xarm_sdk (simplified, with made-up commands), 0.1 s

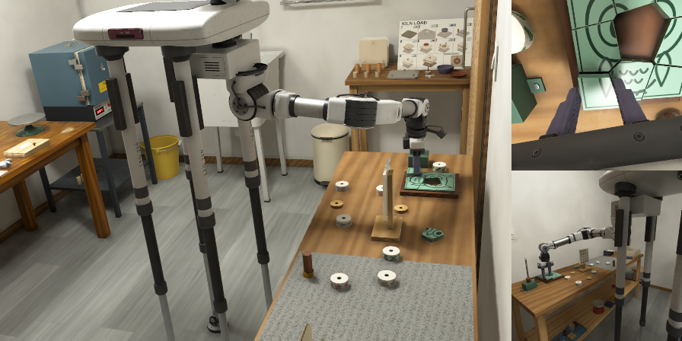R 680 343 48, 0 0 -100, 29 -96 0, 43. Base. Camera 1110 -1451 877, -47 78 -40, 87 48 -10
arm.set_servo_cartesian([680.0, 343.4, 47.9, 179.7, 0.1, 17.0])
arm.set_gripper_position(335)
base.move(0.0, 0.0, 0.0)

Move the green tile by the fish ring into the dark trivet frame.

arm.set_servo_cartesian([680.0, 343.4, 41.8, 179.7, 0.1, 16.8])
arm.set_gripper_position(257)
base.move(-0.1, 0.0, 0.0)
